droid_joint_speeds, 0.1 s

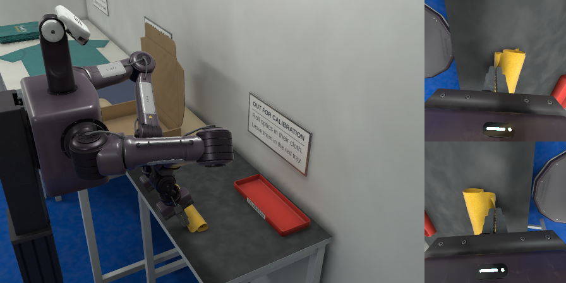R joints 93 22 -128 123 -57 -37 93, 362 -89 25, 34 1 -94, -94 -3 -34, 2. L joints 91 18 -126 121 -63 -36 102, 360 79 25, 34 2 -94, 94 4 34, 2. Torso joints 728. Base. Camera -68 -1209 1049, 37 78 -51, 90 -43 0

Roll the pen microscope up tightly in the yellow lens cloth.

[0.01, 0.01, 0.00, 0.00, 0.00, 0.03, -0.01, 0.62, 0.01, 0.01, 0.01, 0.00, 0.00, 0.02, -0.01, 0.81, 0.000, 0.000, 0.000, 0.00]
